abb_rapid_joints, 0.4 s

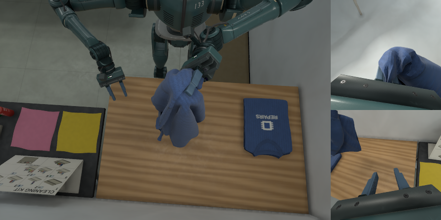R joints 101 79 -96 125 -105 51 -152, 484 -267 1151, 65 29 -70, 42 -91 1, 45. L joints 145 22 -119 98 16 -45 60, 575 9 1547, 89 -34 30, 7 -56 -82, 6. Torso joints 494. Base. Camera 731 -31 2018, -22 -2 -98, -7 100 -1
T_ROB_R: MoveAbsJ [100.9,79.1,-95.9,125.2,-105.4,51.1,-152.0], vmax, fine, tool0;
T_ROB_R: g_MoveTo 44.5;
T_ROB_L: MoveAbsJ [145.3,22.2,-119.5,98.3,15.7,-45.1,59.8], vmax, fine, tool0;
T_ROB_L: g_MoveTo 6.2;
Set_torso [493.6];
Set_base [0.0,0.0,0.0];

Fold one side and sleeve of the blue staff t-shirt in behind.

T_ROB_R: MoveAbsJ [101.0,79.4,-95.8,125.4,-105.2,51.5,-152.0], vmax, fine, tool0;
T_ROB_L: MoveAbsJ [145.2,22.0,-119.2,99.1,15.5,-46.2,60.0], vmax, fine, tool0;
T_ROB_L: g_MoveTo 5.4;
